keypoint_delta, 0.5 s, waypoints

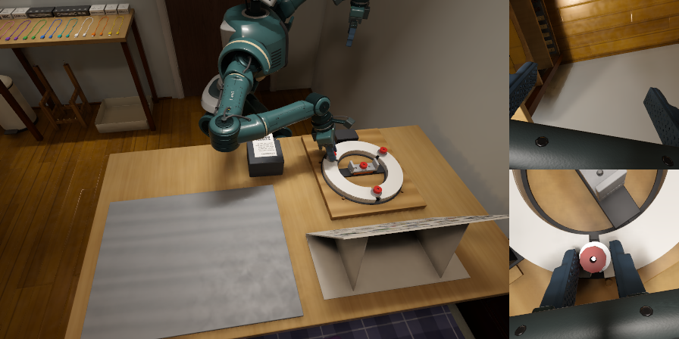R 282 718 694, 41 90 -11, -25 -1 -97, 32. L 395 526 1170, 0 100 0, 27 0 96, 110. Base. Camera 792, 1 76 65, 100 -1 0

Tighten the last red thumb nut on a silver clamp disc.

R520494464415512562504513581 L500500500 B500500500
